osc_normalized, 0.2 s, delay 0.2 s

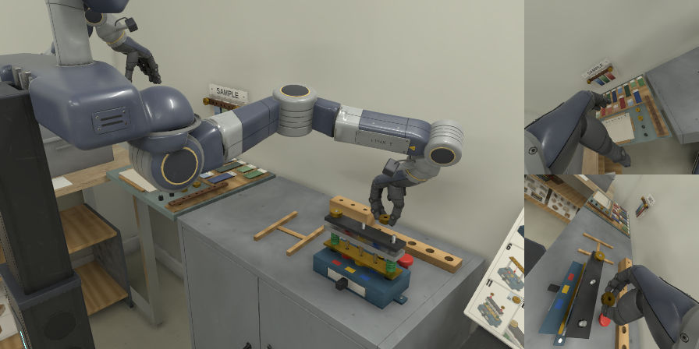R 521 -378 1070, 1 0 -100, 24 97 0, 21, tips 16 28 125, 24 64 126, 6 64 125, -10 43 56, -22 41 51. L 323 330 1302, 0 -1 -100, -97 -26 0, 96, tips 15 12 123, 21 -106 124, 4 -106 125, -13 -107 122, -28 -104 102. Base. Camera -253 -840 1555, 60 69 -40, 75 -67 -2

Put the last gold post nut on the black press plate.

[-0.067, -0.087, 0.001, 0.000, 0.000, 0.000, 0.86, 0.000, 0.000, 0.000, 0.000, 0.000, 0.000, 0.000, 0.000, 0.000, 0.000, 0.000, 0.000, 0.000, 0.000, 0.000, -0.001, -0.002, 0.001, 0.000, 0.000, 0.000, -1.00, 0.000, 0.000, 0.000, 0.000, 0.000, 0.000, 0.000, 0.000, 0.000, 0.000, 0.000, 0.000, 0.000, 0.000, 0.000, 0.000, 0.000, 0.000]
